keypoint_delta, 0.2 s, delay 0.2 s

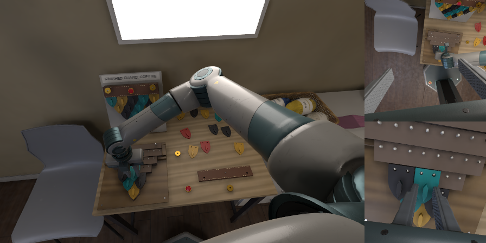R -210 725 308, 0 100 1, 99 0 11, 28. L -361 80 376, 0 100 0, 93 0 37, 128. Base. Head -21 50. Camera 769, 0 77 64, 100 0 0

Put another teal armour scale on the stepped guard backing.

R505486502504501500495501499 L500500500500500500500500500 B500500500
